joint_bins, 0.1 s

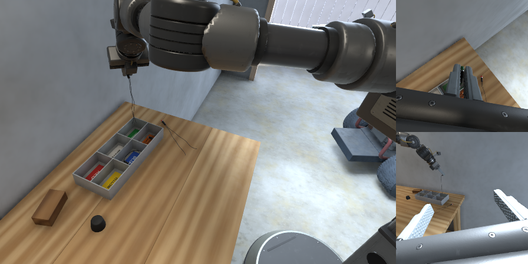R joints 28 26 -27 135 -46 -24 -126, 464 -17 366, 45 89 -7, 88 -43 22, 110. L joints 105 73 -117 79 -42 4 -85, 607 619 253, 59 -4 -81, -8 -100 0, 8. Torso joints 870. Camera -147 774 673, 65 -38 -66, -43 -90 10

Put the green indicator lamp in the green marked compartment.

128 128 128 128 128 128 128 255 127 128 128 128 129 128 128 12 128
